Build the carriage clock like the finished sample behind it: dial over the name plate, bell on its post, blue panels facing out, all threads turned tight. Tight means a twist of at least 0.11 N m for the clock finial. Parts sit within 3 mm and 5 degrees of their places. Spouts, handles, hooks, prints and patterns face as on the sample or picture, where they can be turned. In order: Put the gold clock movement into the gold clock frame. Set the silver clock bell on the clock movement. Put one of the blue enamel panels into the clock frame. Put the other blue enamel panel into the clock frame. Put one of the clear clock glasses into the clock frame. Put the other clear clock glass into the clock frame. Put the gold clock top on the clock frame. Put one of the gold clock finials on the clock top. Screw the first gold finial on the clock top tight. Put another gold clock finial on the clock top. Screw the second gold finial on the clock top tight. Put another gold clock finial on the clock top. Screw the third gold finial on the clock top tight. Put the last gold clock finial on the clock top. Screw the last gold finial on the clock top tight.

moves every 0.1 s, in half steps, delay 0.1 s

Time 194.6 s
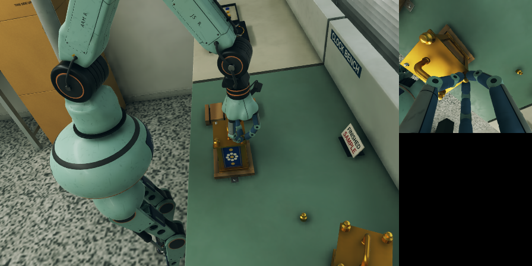C543 R506654401500600500534500406009t500487647i512503647m490507646e453524415

Rt500507497i491498496m506494497
Rt500499500i500499500m501500500
Rt500498500i502501500m498501500
Rt500496500i504502500m497502500
Rt500493500i507506500m493504500
Rt500492500i506506500m491504500
Rt500495500i504505500m494502501
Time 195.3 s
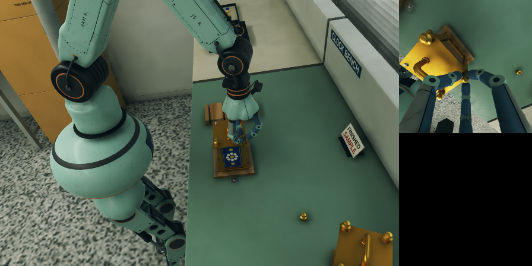C543 R506654401500600500534500406022t500480647i518508646m484510646e453524415

Ri501503500
Rm500500501
R500498500
hold
R497500499
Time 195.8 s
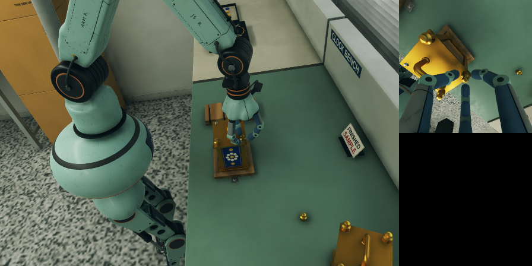C543 R506654401500600500535500406027t500478647i519510646m482511647e453524415

R497506499
R497514499
R500514500
hold
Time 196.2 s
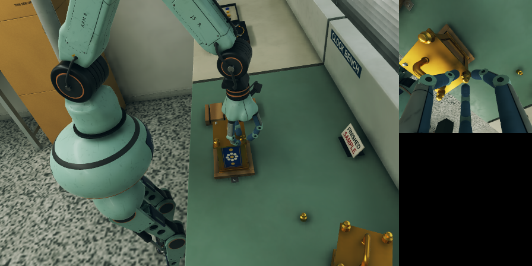C543 R506655400500600500535500406027t500478647i519510646m482511647e454525414

hold
hold
Rt500505500i496498500m505497500
hold
Rt500505500i496498500m505497500
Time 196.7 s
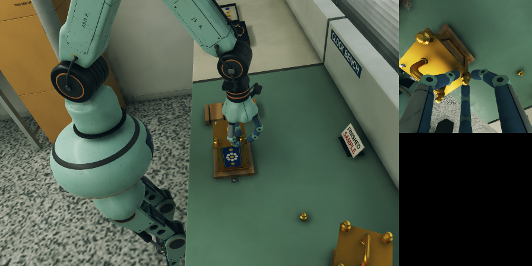C543 R506656401500600500535500406021t500482647i516509647m485509647e454525414

Rt500505500i496498500m505497500
Rt500505500i496498500m505497500
Rt500500499i498499500m505497500
Rt500505497i494496496m506496496
Rt500515492i482490489m517490488
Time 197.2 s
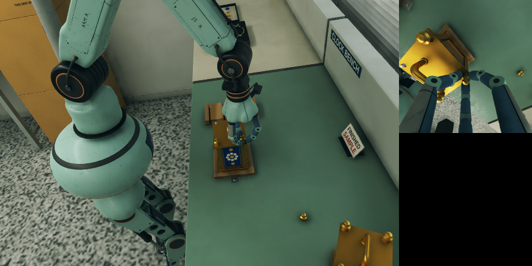C543 R506656401500600500535500406015t500484647i514508647m488507648e454525414

R500502500t500523487i473485480m526485479
Rt500524486i471484478m528484477
R500500500502514499500
R502498499502536499500m527484478
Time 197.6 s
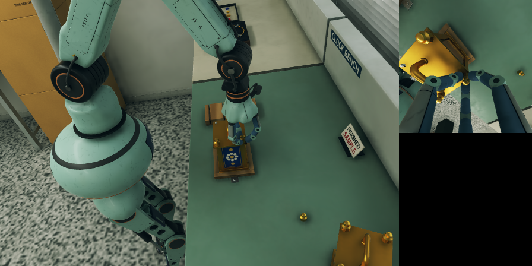C543 R506656401500600500534500406011t500487646i513507646m490506646e455525414

R502498499500550500500
R502500499497554499500i470486478
R500498500499550498500i470488479m526482478
R500498500500546500500i469491479m525480478
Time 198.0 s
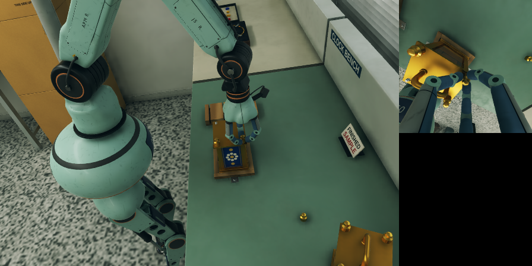C543 R506656401500600500499500400010t500487646i514502645m492509646e454525414

R501498497500542500500i468494480m524478478
R501498497500538500500i468496480m523476478
R501498497500538500500i467498480
R501498497500538500500m522475478
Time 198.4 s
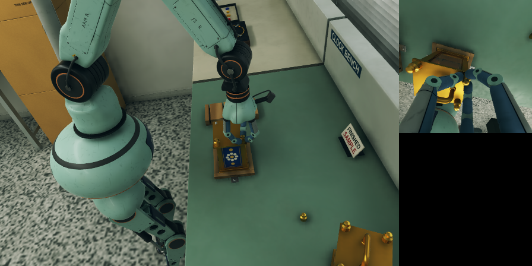C543 R506656401500600500468500405010t500487646i514500645m493510646e455525414

R499498498500532500500
R499498498500522500500t501522487i466500480m522473478
R499498498500514500500
R499498498500512500500t501522487i466501480m521472477
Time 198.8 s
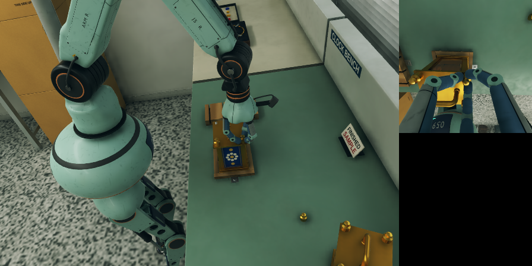C543 R506656401500600501450501414010t500487646i514500645m492510646e455525414

R500500500500496500500
Rt501522487i465502480m521471476
hold
Rt501521487i465503480m521470476
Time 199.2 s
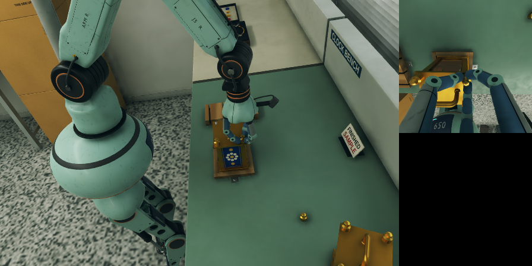C543 R506656401500600501451501413010t500488645i514501645m491510646e455525414

R497500499t501521487i465503480m521469476
Rt501511495i481498491m512483490
Rt500501500i500499500m501500500
Rt500498500i502501500m499501500
Rt500496499i503503500m497502500
Rt500494499i503506500m492502500
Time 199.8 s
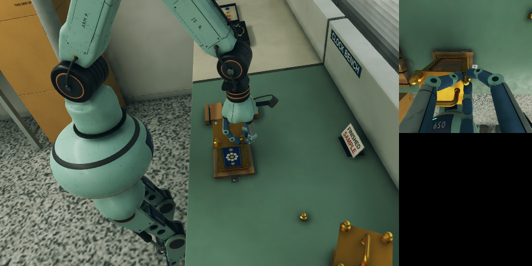C543 R506656401500600501451501413016t500484646i517501646m490511646e454525414

Rt500493500i504507500m490501500
Rt500496501i502508501m490500500
Ri500505501m492500500
R500488500m498499501
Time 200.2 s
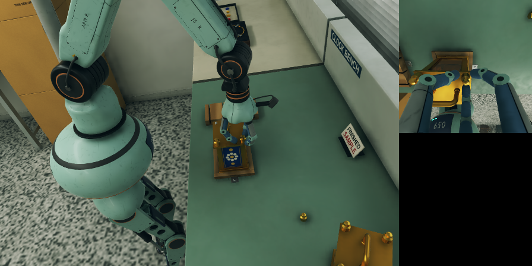C543 R506656401500600501450501413028t500479646i519510646m480512646e454525414

R502470499m501499500
R504458495500492500500m503499500
R510456485500478500500
R520468470500458500500
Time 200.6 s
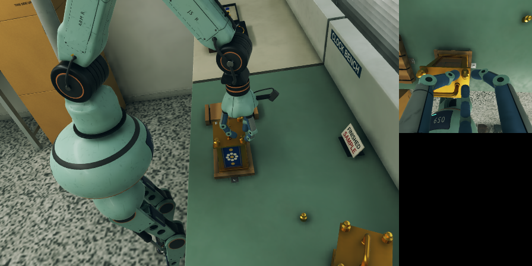C543 R507648399500600501457501410027t500479646i519510647m481511646e450522415

R532488454500434500500
R539508443500420500500
R541520439500416500500
R540528440500414500500
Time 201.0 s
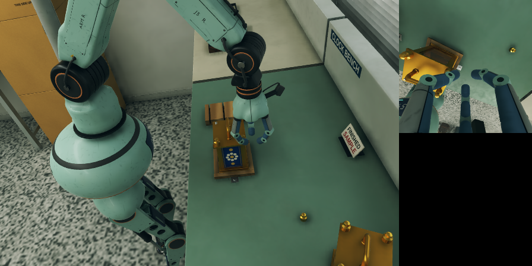C543 R515648388500600501511501401027t500479646i519510647m482511646e455526409

R541532442500412500500
R541536442499412498500
R540540440499412498500
R540540440500412500500
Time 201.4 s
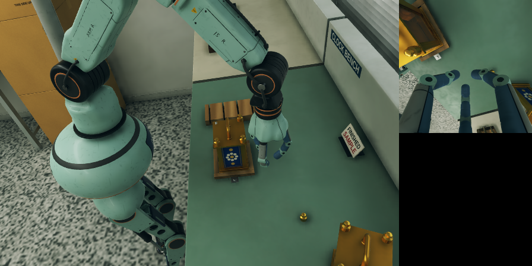C543 R523656375500600500569500428027t500479646i519510647m482511646e464536401

R540542440500414500500
R540544440499414498500
R541546442499414498500
R539548443500416500500
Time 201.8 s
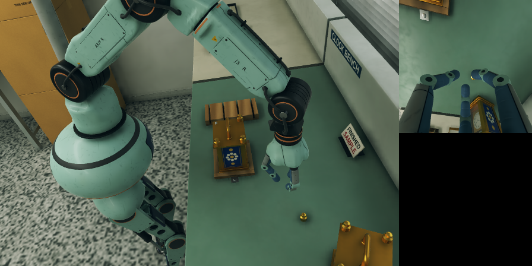C543 R532665363499600500599501484027t500479646i519510647m482511646e472549393

R538550446500418500500
R530544455501432497500
R518534471501458497500
R510524485499478498500
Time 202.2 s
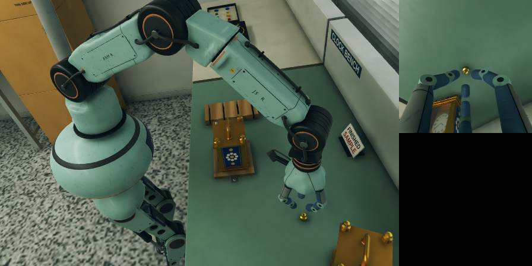C543 R538675353500600501595500531027t500479646i519510647m482511646e476562387

R504518495
R502510499
R500504500500500500500
hold
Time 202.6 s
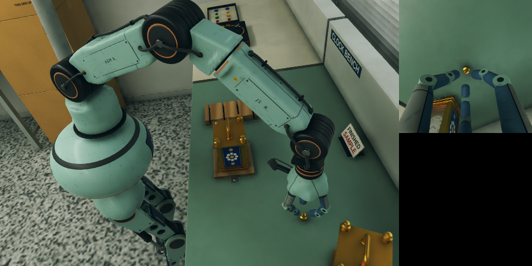C543 R539677352500600500594500535027t500479646i519510647m482511646e477564386

hold
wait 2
R501516502t500499500m499500500
R504530502
R504538502498498501500
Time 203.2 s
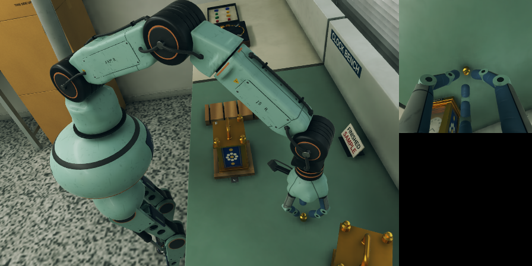C543 R539681353500600500594500535027t500478646i519510647m481511646e478567386

R503534501
R500524500499500498500
R500514500
R500506500
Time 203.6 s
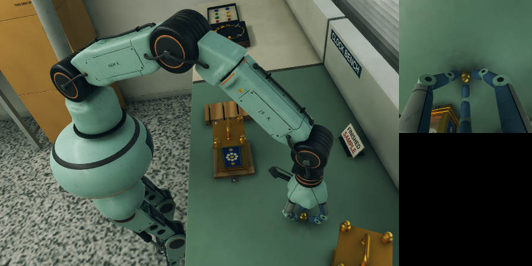C543 R540686353500600500594500535028t500478646i519510647m481511646e479570385

hold
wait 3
Rt500505500i496498500m504498500
hold
Rt500505500i496498500m504498500
